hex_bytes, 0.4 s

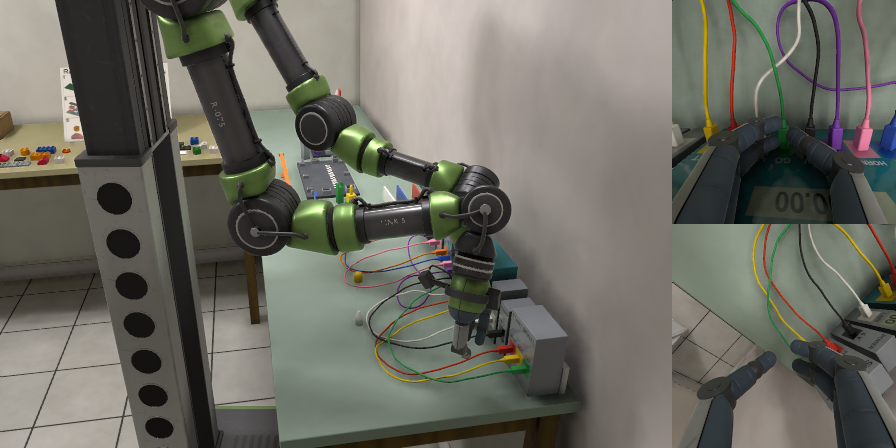R 209 607 786, 12 97 21, 49 -24 84, 15, tips 0 -17 145, 12 16 146, -12 16 146. L 252 669 1087, 0 100 -7, -4 7 100, 4, tips 0 11 145, 12 -10 146, -12 -11 147. Base. Camera 1508, -1 44 90, 100 2 0

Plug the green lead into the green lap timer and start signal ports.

8058027FD800800800E048008008008008008008008008008047F8742800800800E688008EE85680074284280073283D7FA7FF7FF
